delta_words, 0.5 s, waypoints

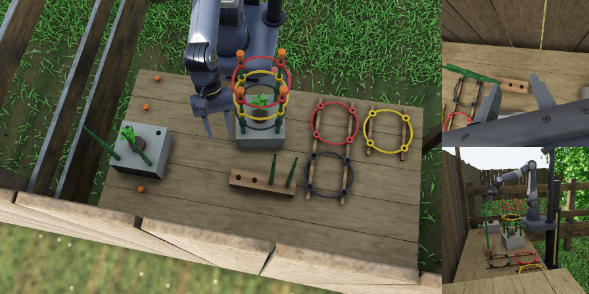R -86 1006 404, 14 81 -57, -98 2 -22, 46. Base. Camera 2087, -8 94 33, 100 8 0

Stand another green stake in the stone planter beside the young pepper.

R right 143 down 29 near 37 tipnear 1 ccw 17 tipleft 1 B500500500
